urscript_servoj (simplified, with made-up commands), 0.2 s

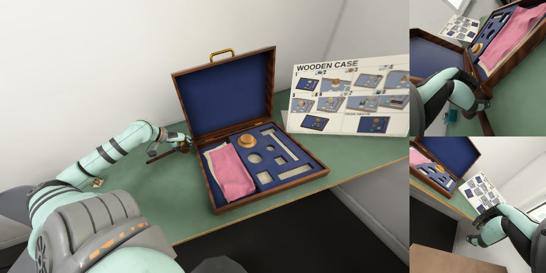R joints 101 112 -90 126 122 -32 -6, 481 -291 202, 19 16 -97, 74 62 25, 22, tips 13 22 105, 18 57 105, 4 57 105. L joints -32 61 44 122 104 -64 -9, 354 479 72, 14 6 -99, -90 41 -10, 30, tips 13 -17 104, 17 -60 105, 3 -60 105. Torso joints 153. Base. Head 46 33. Camera 183 65 510, 43 60 -67, 70 -69 -18
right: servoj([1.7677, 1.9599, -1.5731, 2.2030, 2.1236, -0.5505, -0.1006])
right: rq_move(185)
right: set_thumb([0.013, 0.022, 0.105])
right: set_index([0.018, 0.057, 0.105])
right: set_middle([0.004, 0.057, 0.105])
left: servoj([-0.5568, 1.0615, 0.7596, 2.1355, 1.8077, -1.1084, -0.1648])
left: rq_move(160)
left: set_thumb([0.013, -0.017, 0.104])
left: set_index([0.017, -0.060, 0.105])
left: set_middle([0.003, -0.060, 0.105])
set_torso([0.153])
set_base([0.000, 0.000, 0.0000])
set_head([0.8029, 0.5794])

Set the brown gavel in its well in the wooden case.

right: servoj([1.7681, 1.9577, -1.5729, 2.2009, 2.1237, -0.5515, -0.0996])
right: rq_move(186)
right: set_index([0.018, 0.057, 0.106])
left: servoj([-0.5156, 1.0583, 0.7050, 2.3248, 1.4819, -1.0751, 0.2826])
left: rq_move(209)
left: set_thumb([0.015, -0.041, 0.097])
left: set_index([0.017, -0.043, 0.100])
left: set_middle([0.004, -0.053, 0.103])
set_base([0.000, 0.000, -0.0004])
set_head([0.8014, 0.5797])
